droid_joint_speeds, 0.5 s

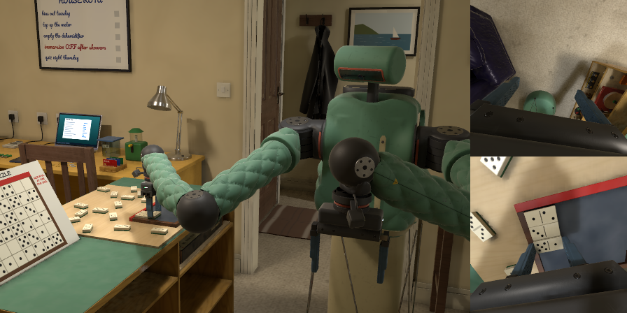R joints 77 12 95 128 102 97 -52, 231 -740 45, 0 0 -100, -100 -4 0, 53. L joints 78 21 -58 84 74 -116 56, 873 54 242, 0 0 -100, 0 -100 0, 110. Torso joints 561. Base. Camera 1747 164 652, -91 -35 -22, -36 93 1

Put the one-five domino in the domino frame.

[-0.01, 0.00, 0.01, -0.01, 0.01, -0.01, 0.01, 0.38, 0.00, 0.00, 0.00, 0.00, 0.00, 0.00, 0.00, 0.00, 0.000, 0.000, 0.000, 0.000]
